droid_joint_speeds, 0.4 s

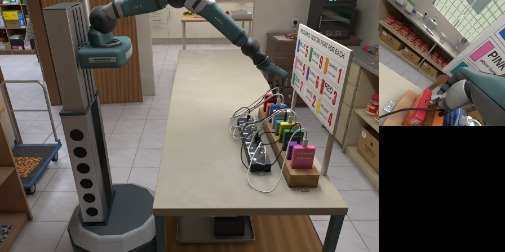R joints 12 67 63 8 0, 801 -145 147, 8 -2 -100, 97 -21 9, 1, tips 15 35 125, 16 58 126, 7 44 67. Torso joints 800. Base. Camera 371 -1413 639, 3 89 -45, 100 -4 -1

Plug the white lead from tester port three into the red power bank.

[-0.03, -0.01, 0.02, -0.01, 0.01, 1.00, 0.000, 0.000, 0.000, 0.000, 0.000, 0.000, 0.000, 0.000, 0.000, 0.000, 0.000, 0.000, 0.000]
